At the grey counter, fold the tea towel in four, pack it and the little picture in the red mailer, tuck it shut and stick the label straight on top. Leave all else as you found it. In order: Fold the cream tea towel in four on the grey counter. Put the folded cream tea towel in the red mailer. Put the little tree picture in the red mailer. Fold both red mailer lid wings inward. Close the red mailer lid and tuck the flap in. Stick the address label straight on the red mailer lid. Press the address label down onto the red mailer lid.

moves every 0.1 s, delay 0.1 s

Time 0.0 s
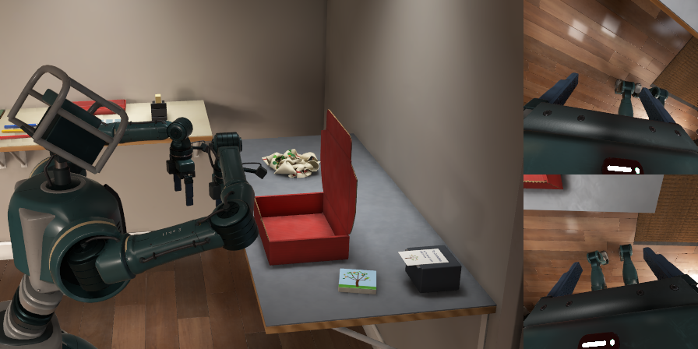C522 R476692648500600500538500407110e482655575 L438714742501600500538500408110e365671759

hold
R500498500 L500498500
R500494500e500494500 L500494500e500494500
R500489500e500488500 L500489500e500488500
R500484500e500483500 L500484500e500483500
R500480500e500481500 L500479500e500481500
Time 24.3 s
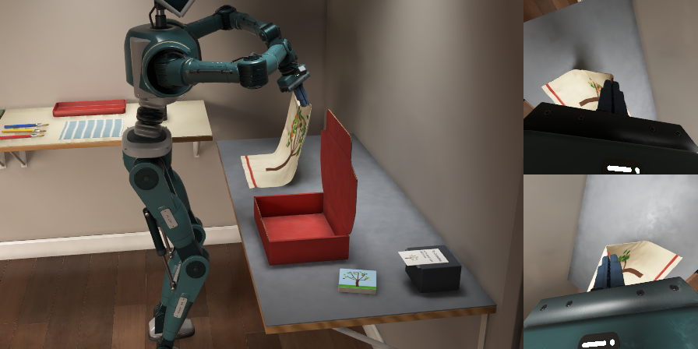C522 R539672839542591505434535434003e491623765 L530672912542591506581466453002e464617971

R532541505501500494500 L532541505500500494500e511520492
R532540505501500495500 L531541505500500495500e512521489
R532540506501500495500 L531541505501500494500
R527537505501500496500 L527537504
R500520500500500504500 L500521500499500504500
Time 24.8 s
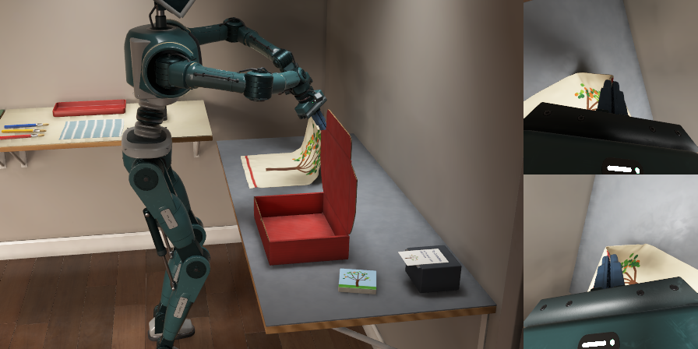C522 R558697842550586506437541434003e496636773 L548697914550586507577458452002e471631964

R470504495499500513500 L471504495498500513500
R457500493498500516500 L457500494497500517500e495493507
R456506493497500518500 L455506493497500518500e496495506
R457511494497500519500 L457511493497500519500e497500504
R457513494497500519500 L457513494498500519500e498504503
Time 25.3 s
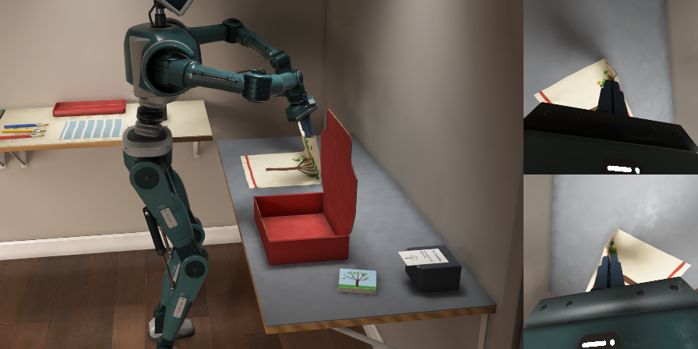C522 R537701839523597503428519433002e494635769 L528700912523597503586481453002e469630967

R456512494497500519500 L456512493498500518500e498504503
R459511494497500517500 L459511494497500517500e499505501
R475506497498500511500 L476507497498500511500
R492502499 L492503499
hold
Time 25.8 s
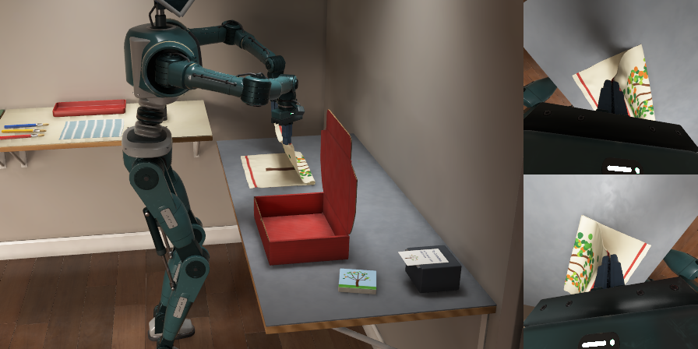C522 R521705837500600500426500432002e493638768 L512705910500600500589500454002e468632968

R500500500
hold
hold
hold
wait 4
R487513497 L487513497
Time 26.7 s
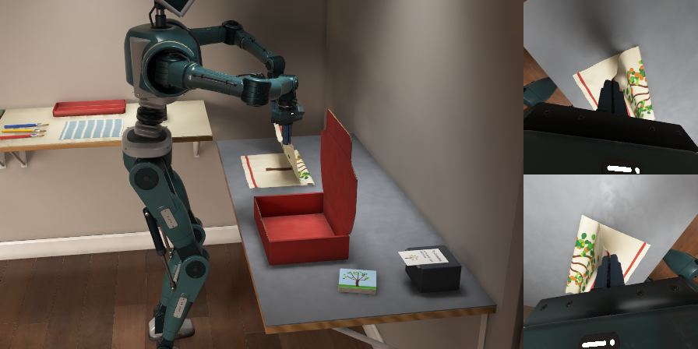C522 R521705837500600500426500432002e493638768 L512705910500600500589500454002e468632968

R474527494 L473526494
R470531492 L468530494
R470530493501500500500 L469530494
R470531493 L470530494
R471531493 L470530495
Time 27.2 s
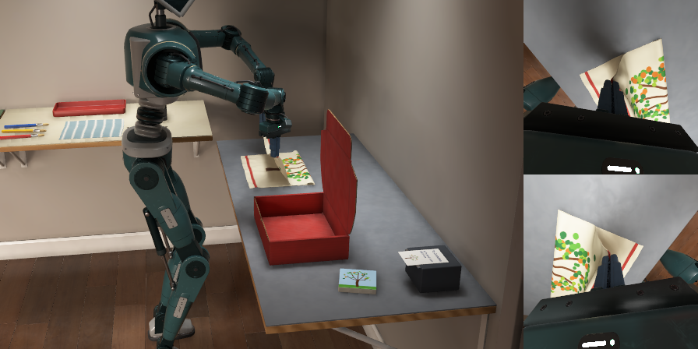C522 R509718834500600500426500433002e490644764 L499717907500600500589500454002e466638970

R472531494 L471531495e498516498
R473532494e495514498 L472533495e499516497
R476534495 L475535495e499520495
R479534497 L479534497
R488521498 L488521499
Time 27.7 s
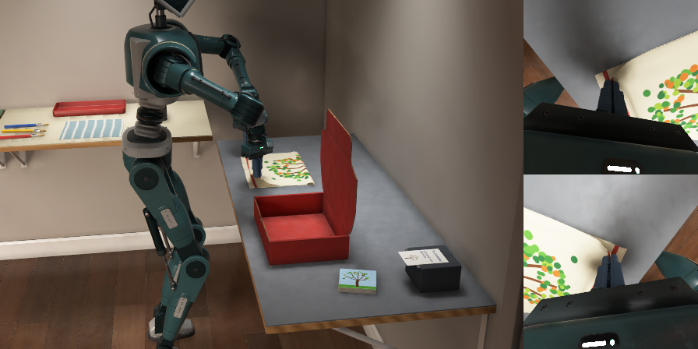C522 R492738831500600500426500432002e486655762 L482738904500600500589500454002e464650969

R496507499500500500538 L496507499500500500538
hold
hold
hold
hold
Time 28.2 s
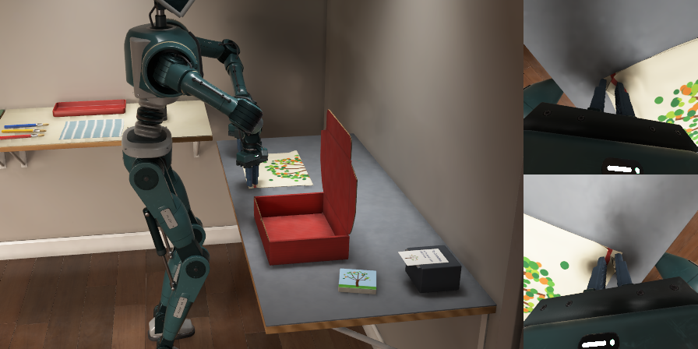C522 R490742831500600500426500432022e485656762 L480741904500600500589500454021e464652969

hold
hold
hold
R500496500 L500497500
R500480500 L501480500
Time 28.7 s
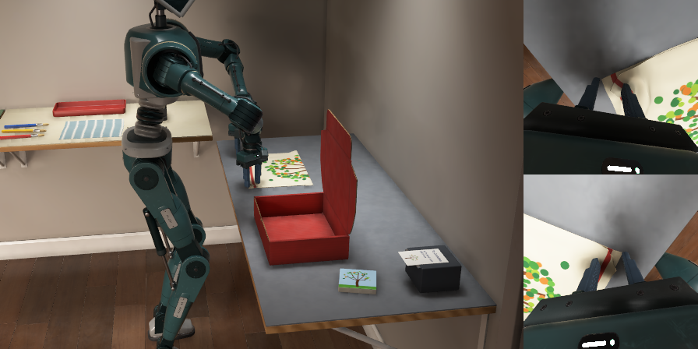C522 R490742831500600500426500432040e486656762 L480741904500600500589500454040e464651969

R502464501500499500506 L501463499500502500506
R509457503500493499500 L503454495500513500500e504473504
R518460506500485497500 L506455488500525500500e511469497
R533473511500482497500 L510468472500530501500
R545486515500482497500 L513485457500531501500
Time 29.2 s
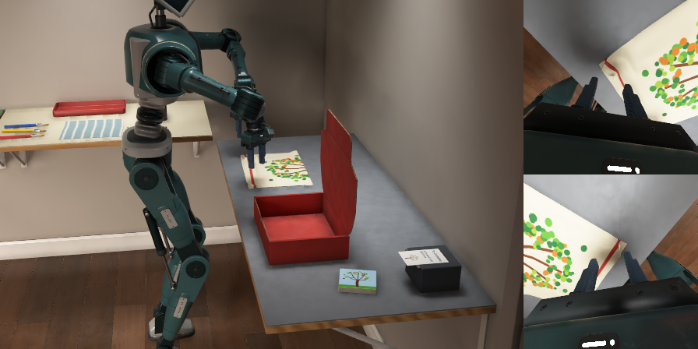C522 R496722833503600501437502422046e487646760 L482720900501600500574499433046e466640970

R551493517499482497500 L513499450500531500500
R551495518499482496500 L510507448500530500500
R550495519500482496500 L508511448500530500500e525507448
R549496520500483496500 L507511452499528500500e518507453
R545497526499483496500 L504506471499517500500e509504472
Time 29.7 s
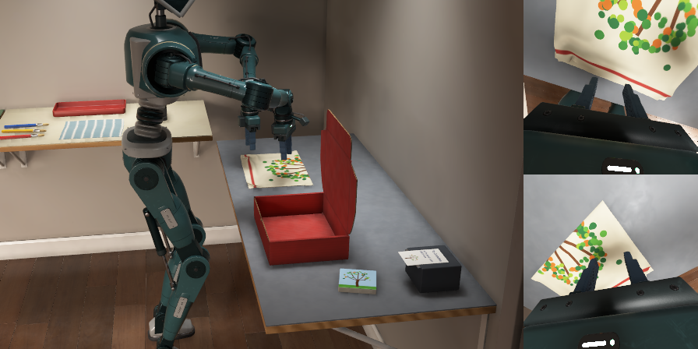C522 R527718843509600502471504405046e496642775 L488723870499600501519501402046e483642940

R537500534498482496500 L501502491499506499500
R521505543498482496500
R506509549499482496500
R497512551499482495500
R494511548498484495500
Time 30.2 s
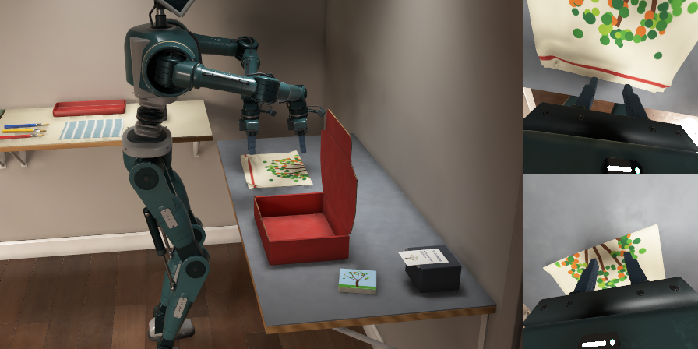C522 R537720864514599502501502400046e501644794 L488723868500600500513500401046e483642938

R495507530499490497500
hold
hold
R499500499
R499503500 L500502501
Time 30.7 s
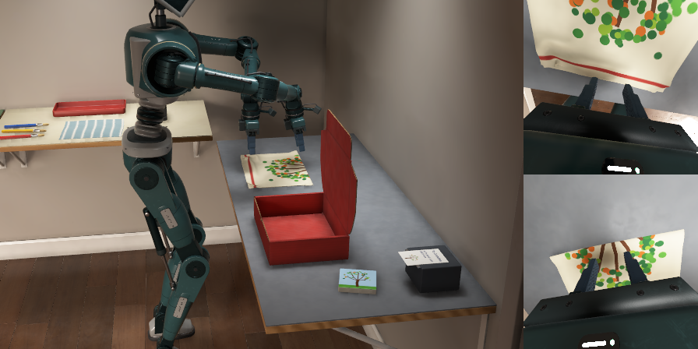C522 R536723874517598503514500401046e501646806 L488723868500600500514500401046e483642938

R500517500 L498516501
R501532499500501500500 L496531500500501500500
R501538499 L495537500
R501536499500501500500 L496535500500501500500
R500528499 L497527500
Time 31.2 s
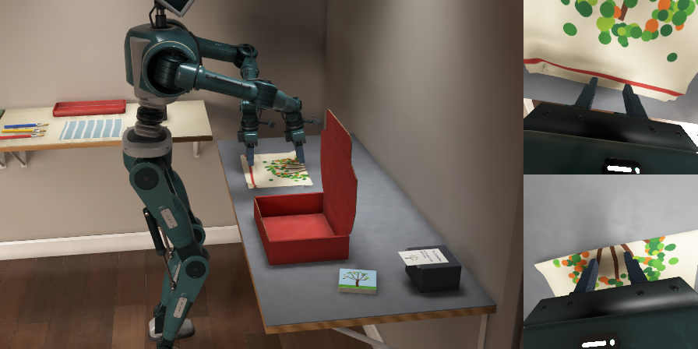C522 R536738874517599502512500401046e498655810 L486738868500600500512500401046e482652936

R500518500 L499518500
R500509500 L500509500500500500500
R499506500500500500497
R499506500500500501490 L500503500500500500490
R499506500500500501490 L500503500500500500490
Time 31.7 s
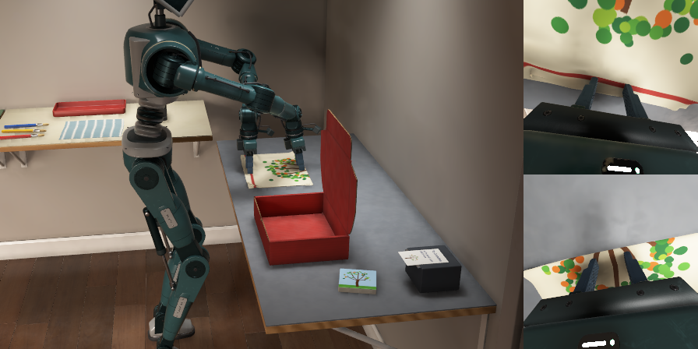C522 R536742874518598502512500401043e497657812 L486742868500600500512500401046e481654935

R499506499500500500490 L500503500500500500490e501499498
R499506499501500500490 L500503500500500500490e501499499
R499506499501500501490 L500503501500500500490e501499499
R499506499500500501490 L500503501500500501490e500501499
R499506500500500501490 L500503501500500501490
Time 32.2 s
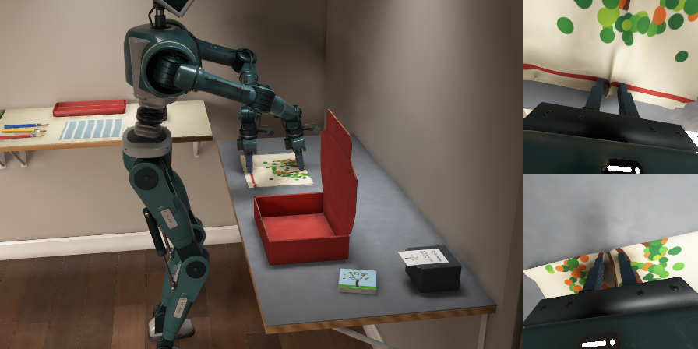C522 R537742874517598502512500401023e497657811 L486742868500600500512500401022e482654935

R499506500500500500490 L499503501500500500491
R499506500500500500491 L499503501500500500491
R499506500500500501494 L500504501500500500495
R499506499500500501495
hold
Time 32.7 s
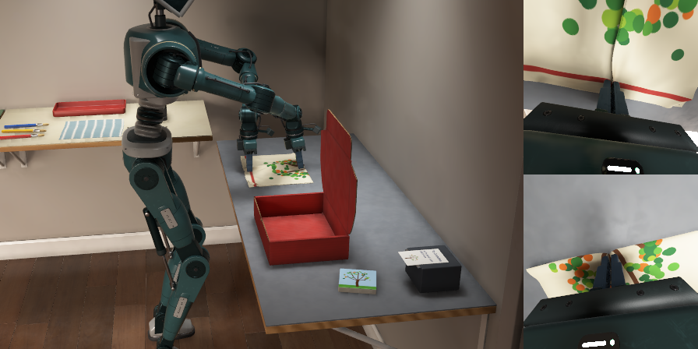C522 R536742874517598502512500401004e497657812 L486742868500600500512500401003e482654935

hold
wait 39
R500491499 L500490500
R500475499 L500475500
R501458500 L501460500
R499451500 L500452500e505469507
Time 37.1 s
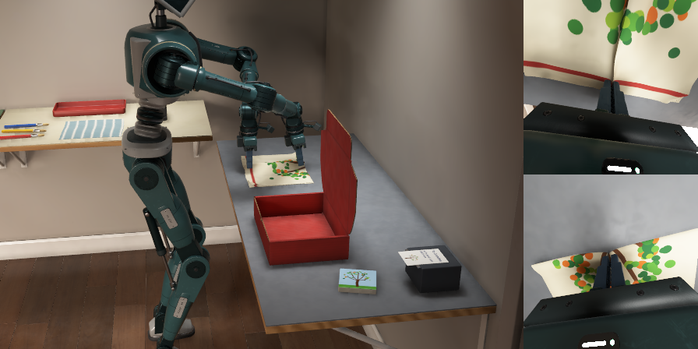C522 R536735874517599502513500401004e499651808 L486735868500600500512500401003e483648937

R500449500 L500449499
R501449498500502500500 L500449501500501501500
R497449491501510501500 L496449508500509501500
R492452484503518503500 L492451515500519500500
R489463480503522504500 L490462518500522500500
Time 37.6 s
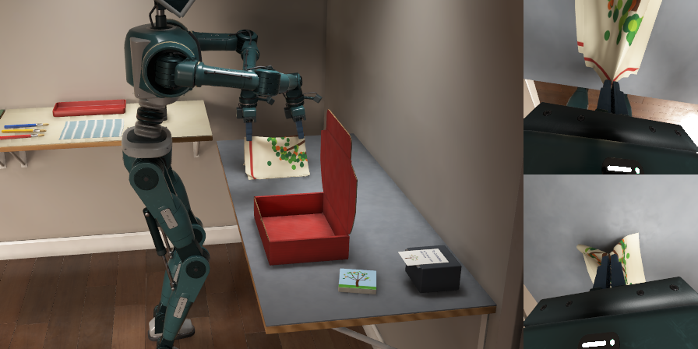C522 R536709872517599502506501400004e502639802 L485709869500600500506500400003e483634942

R488474479502523503500 L492474519501522500500
R487479480502522503500 L494479519501523500500
R485480481502522504500e497487478 L495480518500523501500e489483520
R482480481502522504500 L497480518500522501500e488484519
R481479481502522503500 L498479517500522500500
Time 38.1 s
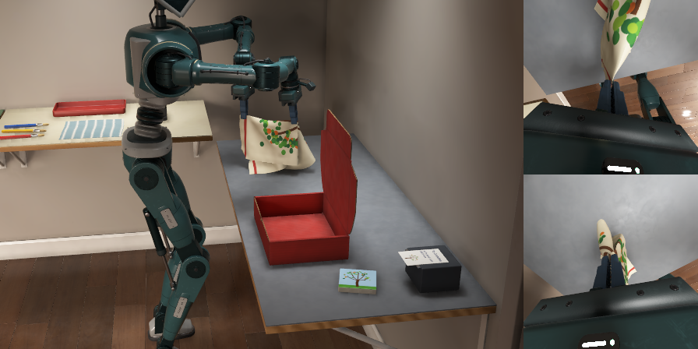C522 R528693862512599501464506407004e501631789 L481693880500600500463500407003e478623954

R480479482501523503500 L500479516501522500500
R478479484501523503500 L501479515501523500500
R477479485501522503500 L503480515500523500500
R476481486501522503500 L504481514500522500500
R475489487501522503500 L505488512500522500500
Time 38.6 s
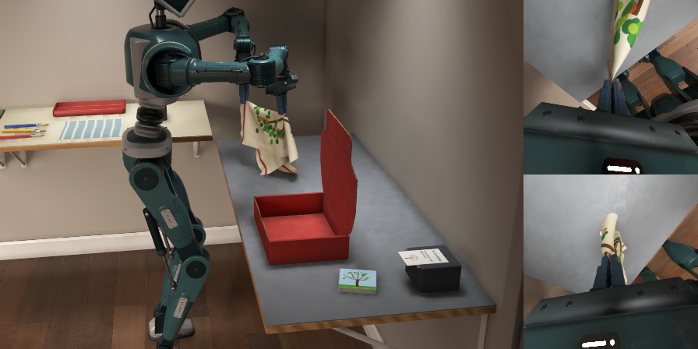C522 R515680851507600501425506434004e497624776 L482680889500600500425500434002e470617964

R473497488501522504500 L506497510501522500500
R472500490500523504500 L507501509501522500500
R472500491500523503500 L508501508500522500500
R471500493500522503500e496495492 L508500506500522500500
R473500495500521503500 L508500504500521500500
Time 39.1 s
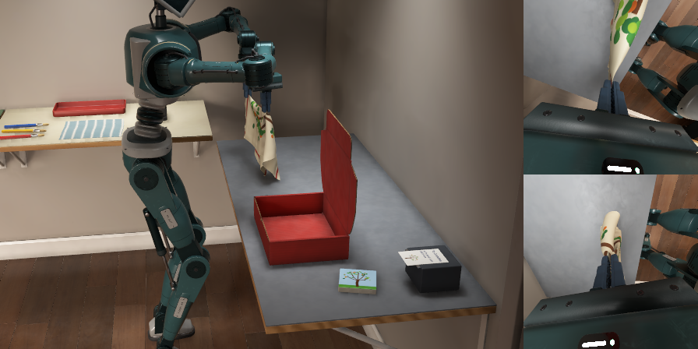C522 R501678846502600500405502468004e495624771 L485678894500600500406500467002e468619967

R484500497500513502500 L505500502500513500500e500497499
R495500499 Le500497500
R499501500
L500501500
hold
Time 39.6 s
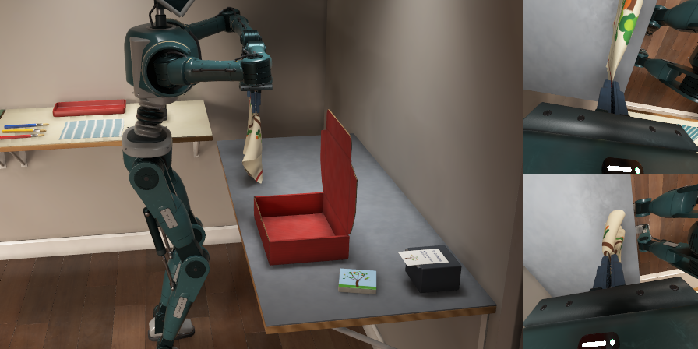C522 R494678845500600500401500487004e494622769 L487678895500600500401500487002e468619968

hold
hold
hold
hold
hold
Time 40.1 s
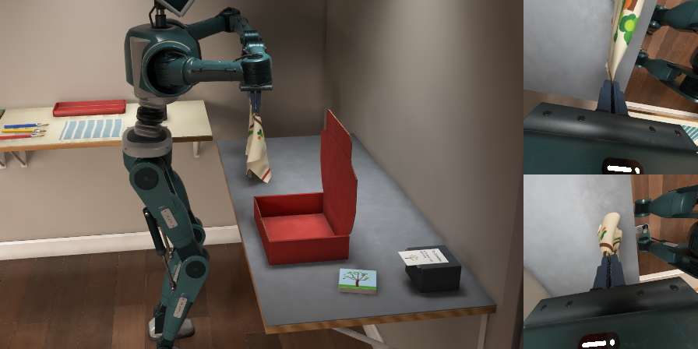C522 R493678845500600500401500487004e494622769 L487678895500600500401500487002e468619968

hold
hold
hold
hold
hold
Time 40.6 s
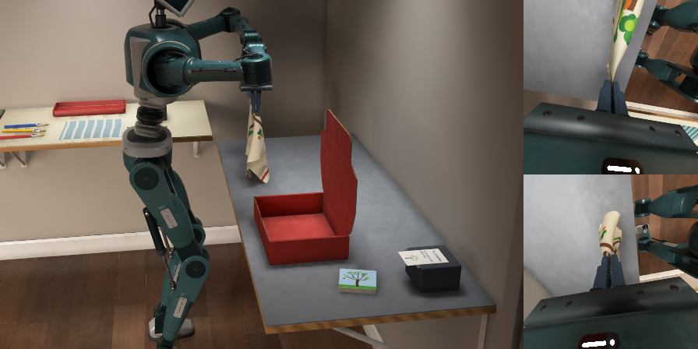C522 R494678845500600500401500487004e494622770 L487678895500600500401500487002e468619968

hold
hold
hold
hold
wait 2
R503507521 L502504520
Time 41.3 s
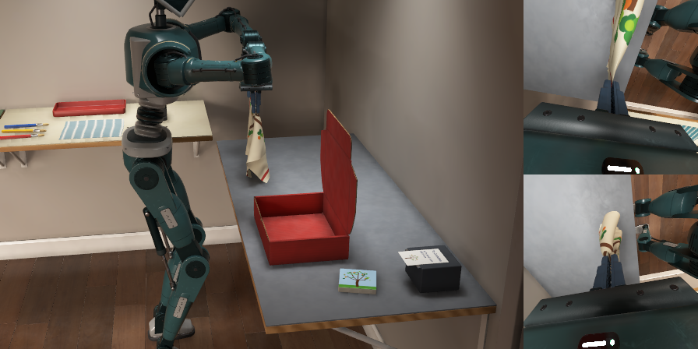C522 R494678845500600500401500487004e494622770 L487678895500600500401500487002e468619968

R505515542 L505508540
R507521550 L507511548
R508524548 L508513545
R509527544 L509515542501501500500
R509527539500501500538 L509516539e476506516
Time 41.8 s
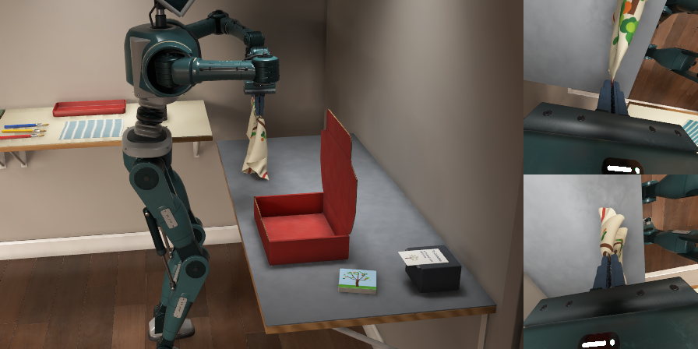C522 R498690869499600500401499487004e502629795 L492684918500600499401499487002e452625982

R505517524 L506510525
R501506507501500499500
hold
R501500499 L500500498
hold
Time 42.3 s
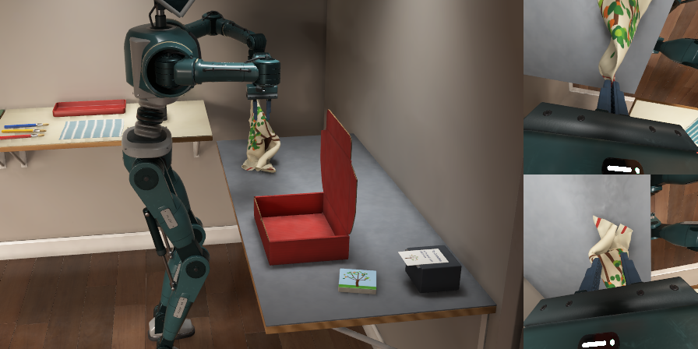C522 R499694875500600500401500487042e502632801 L493687924500600500401500488002e449625984

R501497499 L502501503
R505483489 L514505515501503498500
R509472479500502500500 L526510528501506497500
R508490478500511500500 L531513534501508497500
R506514481500522501500 L533514534501508497500
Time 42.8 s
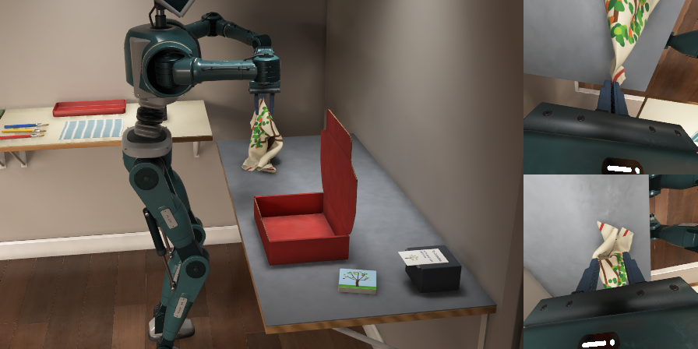C522 R502688868500600501400500495042e502628793 L503690934503600501400503495002e447627985

R505526482499527501500 L533518532501508497500
R504526483499527500500 L532523527501508497500e508507496
R504526483500527500500 L531529521501508496500e513507493
R505525483500527500500 L530534516501508496500
R504526482500527500500e496509487 L529537512502508496500
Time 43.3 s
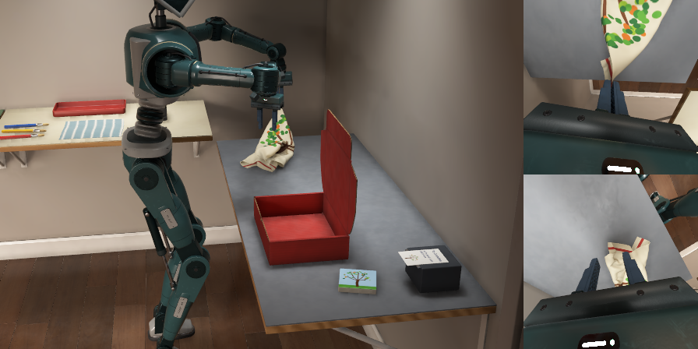C522 R505702858500600500411500545042e500636784 L521704947509600501401509511002e452632982

R504525483500527500500e495510485 L528539510502508496500
R504526483500526500500e494514485 L528539509502508497500
R505524484500525500500e495512489 L528539508502508497500
R503514490500515500500e497507494 L528539508502509496500
R501504497500505500500 L525537508501508496500
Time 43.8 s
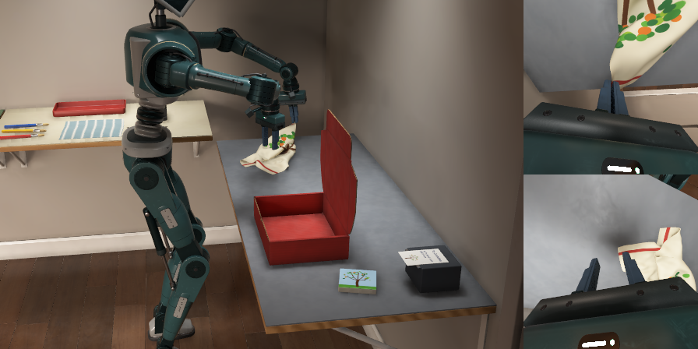C522 R507714850500600500439500579042e497641778 L537726953515599502405514527003e463643972

R500500500 L515522504
L505507501501501499500
L501500499
hold
hold
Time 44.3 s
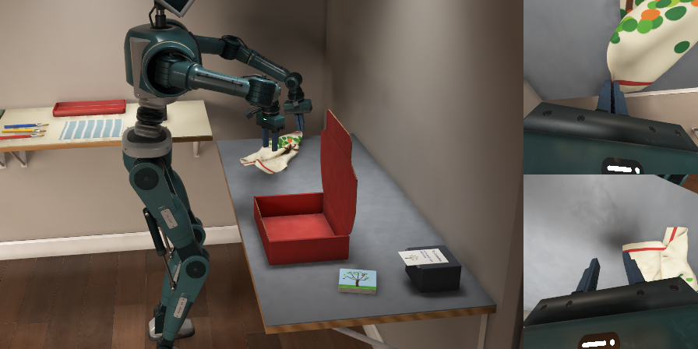C522 R507714850500600500440500580042e497641778 L541732954517599503406515530003e465647969

hold
R500503503500487500500 L500513500
R500507506500475500500 L500525500500500500539
R500509507500472500500 L500519500
R500509507500472500500 L500502500
R500509507500472500500 L501478500
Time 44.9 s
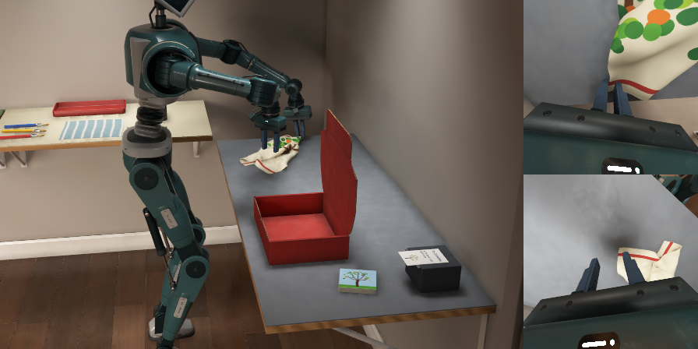C522 R507717852500600500416500554042e498642781 L541739954517599503406515530020e466651967

R500509507500471500500 L499459499499499500500
R500508507501471500500 L487453495498491501500
R500508507501472500500 L474457490497482503500e482473522
R500508507500472499500 L467461487496478504500e482475520
R500509506500472499500 L465465485496477505500
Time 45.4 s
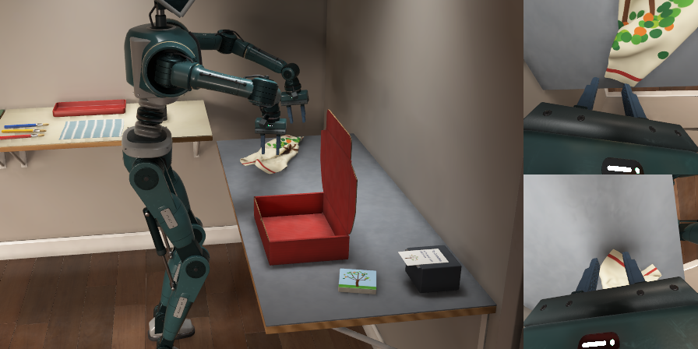C522 R507722856500600500400500501042e499644786 L534717951514599502402514513042e458638977

R500509506500472500500 L461472482496477505500
R500508506501471500500 L457481478497477505500
R500509506501471500500e502498510 L454492475498477505500
R500510505500472500500e502498511 L454500473498477505500
R501509506500472500500e501502509 L453504472498477505500
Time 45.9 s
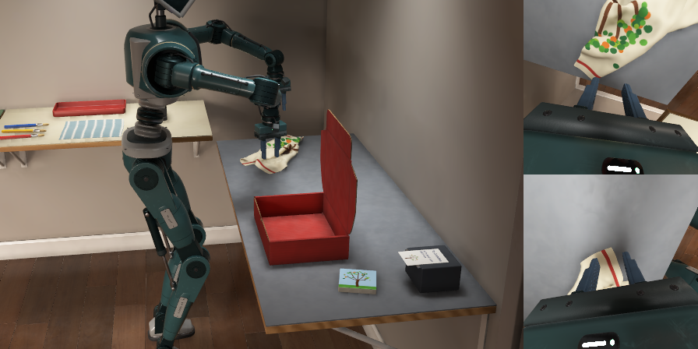C522 R507727859500600500412500453042e500644790 L513706941506600501404507473042e450633983

R500510505500472500500 L456505474498479505500
R500510504501472499500 L473503484499487503500
R500510503501471499500 L491502494
R500511502500471500500
R500511502500473500500
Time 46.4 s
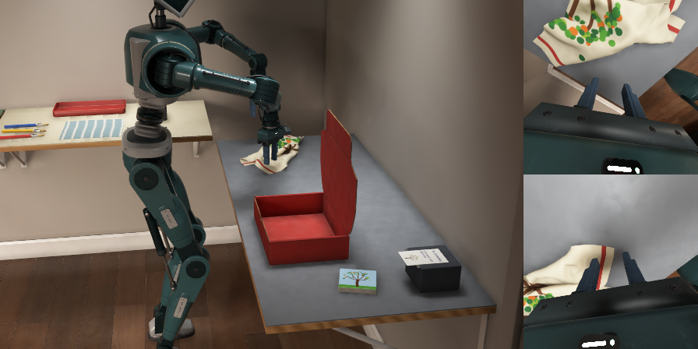C522 R507732862500600500449500414042e500646794 L495708931501600500415501447042e446634986

R500510501500482500500 L500500500
R500511500500491500500
R500511500500496500500
R500511500 L500500500
R500513500
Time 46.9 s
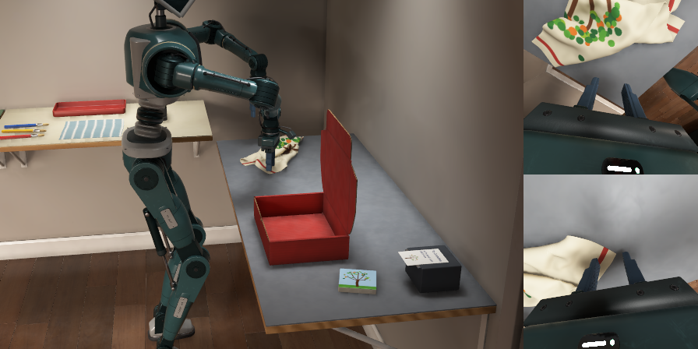C522 R507739862500600500477500403042e500649797 L495708931500600500415500447042e446634986

R499514500
R500508500
R500503500500500500460
R500503499500500500460
R500502499500500500460
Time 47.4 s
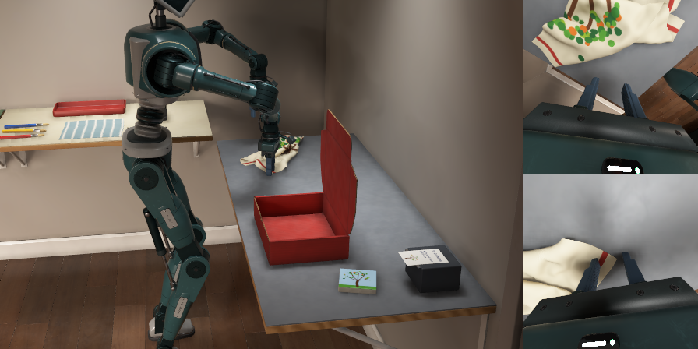C522 R507743863500600500477500403040e499651797 L495708931500600500415500447042e446634986

hold
R499503498499501501500
hold
hold
hold
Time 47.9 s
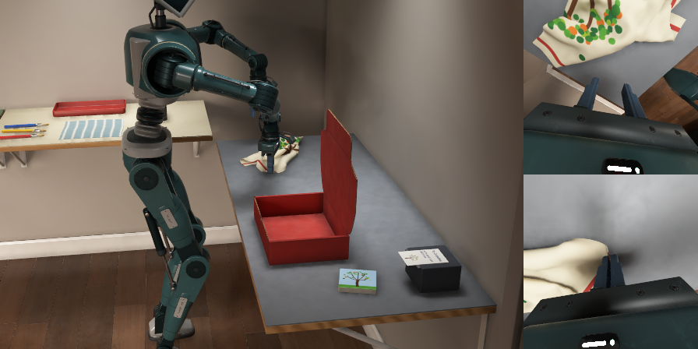C522 R508743863500600501476501403003e499651797 L495708931500600500415500447042e446634986

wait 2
R498488488499504500500
R496475476499507500500 L500501497500499500500
R496478466500508500500 L497504480500498500500e513499493
R494489457500509501500 L494508462500496500500
R494494452500509501500 L494510455500495500500
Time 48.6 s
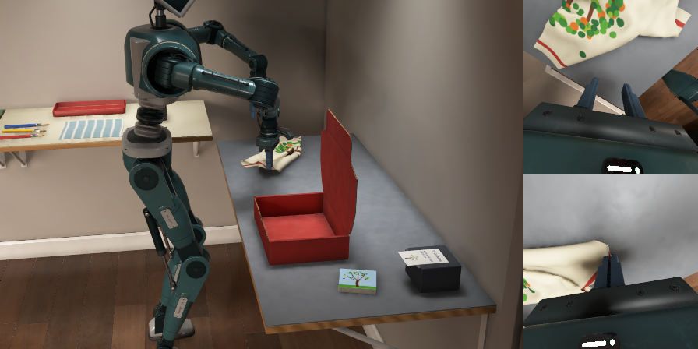C522 R506735851501600500467500406003e498645782 L494709925500600500417500445042e452635982

R494495452500509500500 L494510454500495500500
R494496454499509500500 L494509455500496500500
R493496454499508501500e481490461 L493510455499496500500
R494496453500508501500e478488462 L493510455499496500500
R495496456500508500500 L493510454500496500500
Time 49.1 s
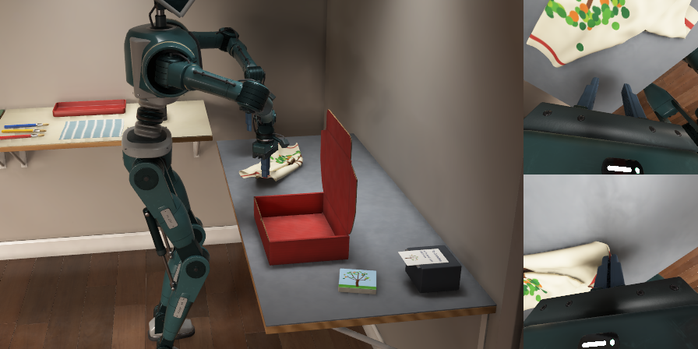C522 R502733827500600500453500412003e490641763 L491714903500600500421500438042e465640971

R496498473500505500500 L493510454500495500500
L494509458499495500500e520512466
L497506476e512504478
R500500501499500500500 L499502493e504499493
hold
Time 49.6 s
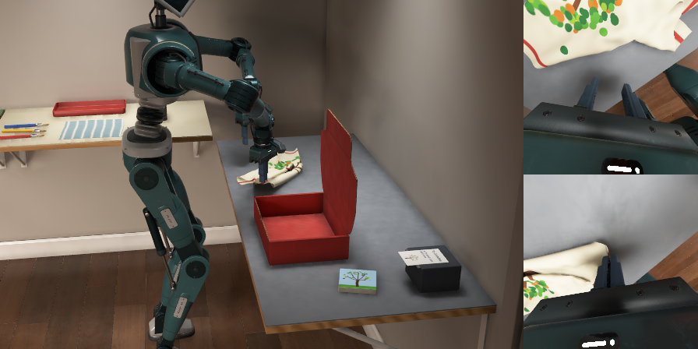C522 R500732815500600500446500416003e483638753 L487719881500600500426500433042e476646954

R500500500
R501500500501500500500 L500500497500499499500
R501500500506500503500 L498503482499496498500
R500500500512501506500 L495507465498492497500
R500500500514501506500 L495509458498490496500
